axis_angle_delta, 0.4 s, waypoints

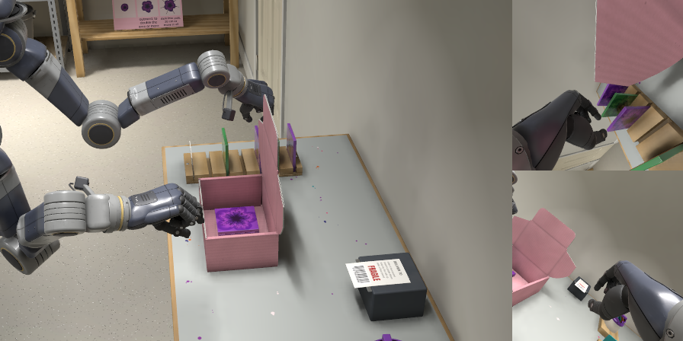R 457 -280 252, 59 16 -79, 76 20 62, 9, tips 15 29 124, 15 63 125, 6 44 75, -10 40 66, -22 39 60. L 655 304 151, 0 53 -85, -100 1 1, 10, tips 14 -29 125, 15 -64 125, 6 -44 74, -10 -40 66, -21 -39 59. Base. Camera 426 -1377 1041, 11 84 -53, 99 -13 0

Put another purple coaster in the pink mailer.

right position: 0.0 0.0 0.0; rotation: 0.99 -0.04 0.14 0.1; gripper: 0.9; thumb: 0.0 -0.1 0.0; index: 0.0 0.1 0.0; middle: 0.0 0.0 0.0; ring: 0.0 0.0 0.0; little: 0.0 0.0 0.0
left position: 0.6 0.0 -5.7; rotation: -0.08 -0.59 0.80 0.8; thumb: 0.0 0.0 0.0; index: -0.1 0.1 0.0; middle: 0.0 0.0 0.0; ring: 0.0 0.0 0.0; little: 0.0 0.0 0.0
base: 0.0 0.0 0.0
